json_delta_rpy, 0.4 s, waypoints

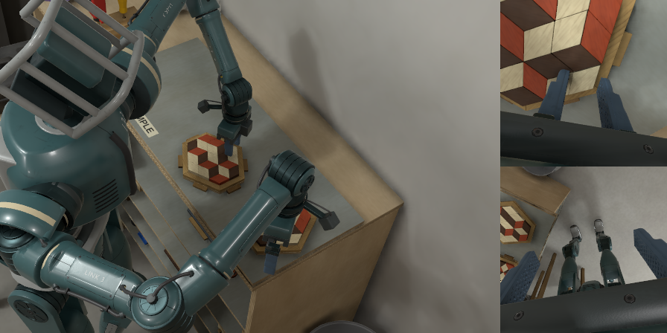R 476 -69 396, 0 0 -100, 0 -100 0, 110. L 269 419 53, 1 1 -100, 17 98 2, 34. Base. Camera 532 -825 1527, -10 63 -77, 96 26 8

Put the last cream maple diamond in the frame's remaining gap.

{"left": {"position": {"x": 0.2, "y": -0.5, "z": 30.3}, "rotation": {"roll": -0.1, "pitch": 0.1, "yaw": 0.0}}, "base": {"forward": 0.0, "left": 0.1, "turn_left": 0.0}}
